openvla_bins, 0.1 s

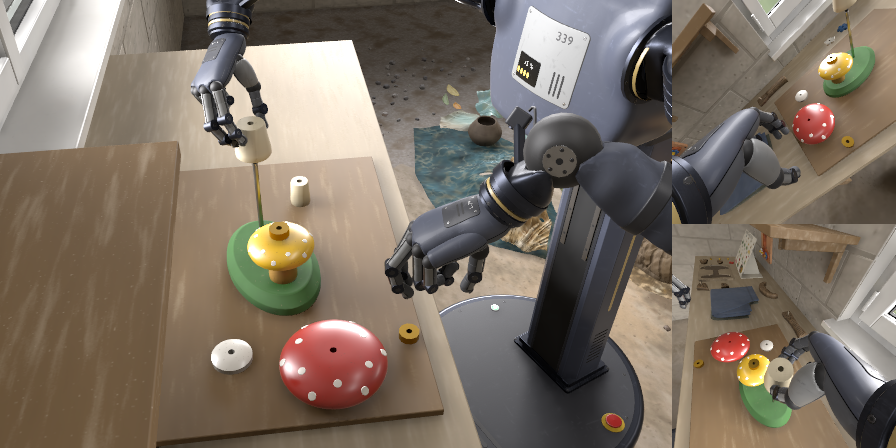R -126 -138 1019, 40 85 35, -57 53 -63, 38, tips 15 21 124, 23 74 125, 6 75 125, -10 43 56, -22 42 51. L 118 69 820, 1 77 64, 100 0 -1, 54, tips 15 -12 124, 23 -81 125, 6 -81 126, -10 -40 66, -21 -39 59. Base. Camera 793, -1 -77 -64

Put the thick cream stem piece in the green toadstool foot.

128 129 129 128 128 128 62 128 128 128 128 128 128 128 128 128 128 128 128 128 128 128 128 128 128 128 128 128 145 128 128 128 128 128 128 128 128 128 128 128 128 128 128 128 128 128 128
